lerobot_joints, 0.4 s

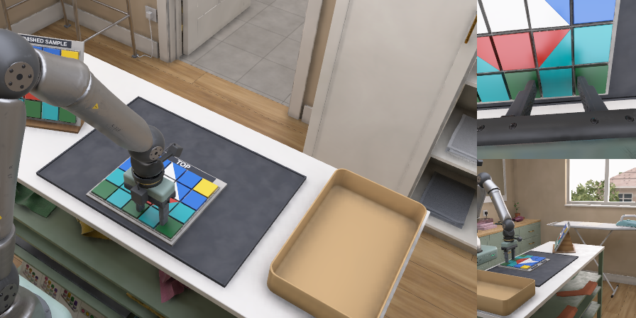R joints -7 19 -15 129 9 32 -15, 418 -47 898, 0 0 -100, -1 -100 0, 59. Torso joints 508. Base. Camera -135 -557 1818, 63 33 -70, 53 -85 7
{"j1.pos": -6.6, "j2.pos": 19.3, "j3.pos": -15.3, "j4.pos": 129.2, "j5.pos": 9.4, "j6.pos": 32.4, "j7.pos": -15.4, "grip.pos": 54, "t1.pos": 507.5, "forward.pos": 0.0, "left.pos": 0.0, "turn_left.pos": 0.0}

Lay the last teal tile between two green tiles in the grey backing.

{"j1.pos": -6.8, "j2.pos": 18.6, "j3.pos": -15.5, "j4.pos": 129.1, "j5.pos": 9.1, "j6.pos": 33.2, "j7.pos": -15.1, "grip.pos": 55, "t1.pos": 507.6, "forward.pos": 0.0, "left.pos": 0.2, "turn_left.pos": 0.0}
